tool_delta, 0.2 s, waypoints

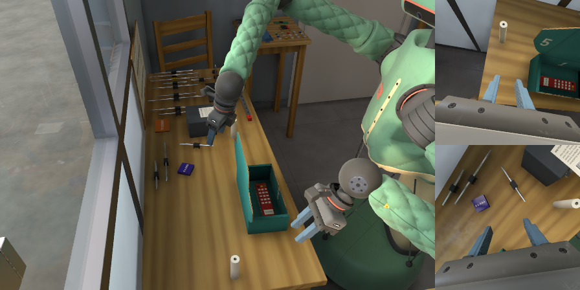R -19 697 896, -22 97 11, 49 1 87, 66. L 189 701 508, -53 84 -4, -8 0 100, 32. Camera 1601, -1 64 77, 100 2 0

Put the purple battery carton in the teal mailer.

R536452511504505486500 L500500500
